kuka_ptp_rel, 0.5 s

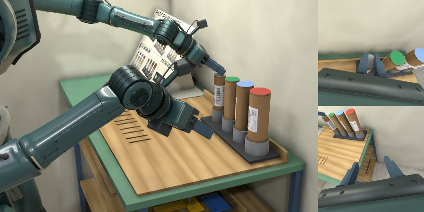R joints 1 49 11 116 -108 68 -20, 475 -328 244, 64 43 -64, 57 -82 1, 67. L joints 70 34 -84 79 30 -46 -118, 687 169 192, 79 -9 -60, -10 -99 1, 15. Torso joints 480. Base. Camera 265 -1173 656, 15 91 -38, 98 -17 -3

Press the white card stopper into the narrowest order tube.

R: PTP_REL {A1 -0.69, A2 0.02, A3 0.75, A4 0.46, A5 0.23, A6 -0.02, A7 -0.08}
L: PTP_REL {A1 4.94, A2 2.61, A3 1.27, A4 6.55, A5 5.08, A6 -5.75, A7 -2.40}
L: GRIP(56.5)
